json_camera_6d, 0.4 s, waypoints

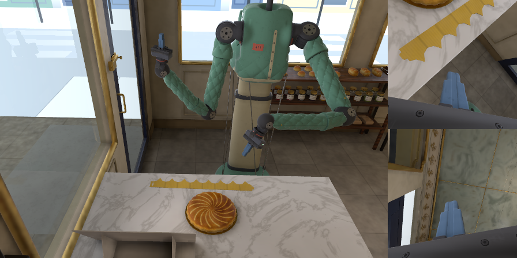R -172 -494 1509, 5 -73 -68, 91 32 -27, 0. L 273 133 1530, -46 82 34, -56 -57 60, 0. Base. Camera 1083, 1 -84 -55
{"right": {"position": [-0.172, -0.494, 1.509], "rotation": [-0.416, 0.603, -0.680, 0.908, 0.321, -0.271], "gripper": 0.000}, "left": {"position": [0.273, 0.133, 1.530], "rotation": [-0.687, -0.089, -0.721, -0.561, -0.566, 0.605], "gripper": 0.000}, "base": [0.000, 0.000, 0.000]}

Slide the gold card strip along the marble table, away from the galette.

{"right": {"position": [-0.141, -0.366, 1.430], "rotation": [-0.556, 0.762, -0.332, 0.829, 0.538, -0.152], "gripper": 0.000}, "left": {"position": [0.275, 0.163, 1.512], "rotation": [-0.770, -0.125, -0.626, -0.516, -0.455, 0.726], "gripper": 0.000}, "base": [0.000, 0.000, 0.000]}
